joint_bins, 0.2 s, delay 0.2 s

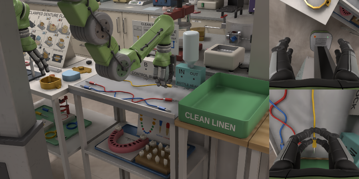R joints 28 27 -12 96 125 145 115, 485 -404 898, 2 4 -100, 94 -34 0, 0, tips 18 -5 147, 18 5 146, -18 11 145, -18 -10 145. L joints -10 -45 74 88 106 163 -154, 359 147 988, 0 0 -100, 0 -100 0, 126, tips 18 74 147, 18 -74 147, -18 -74 147, -18 74 147. Torso joints 790. Base. Camera -804 -604 1459, 88 22 -41, 22 -97 -5

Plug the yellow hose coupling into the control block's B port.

120 131 130 124 118 141 82 0 128 128 128 128 128 128 128 128 128 128 128 128 128 128 128 128 128 128 128 255 128 128 128 128 128 128 128 128 128 128 128 128 128 128 128 128
